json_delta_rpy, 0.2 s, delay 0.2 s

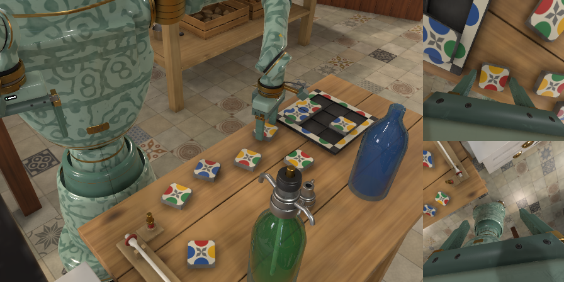R 385 -145 1007, 0 0 -100, 0 -100 0, 110. L 326 429 782, 0 0 -100, 52 -85 0, 72. Base. Camera 1016 -83 1465, -68 33 -65, 45 89 -1

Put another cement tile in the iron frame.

{"left": {"position": {"x": -0.3, "y": 0.7, "z": 0.2}, "grip": 0.41}}
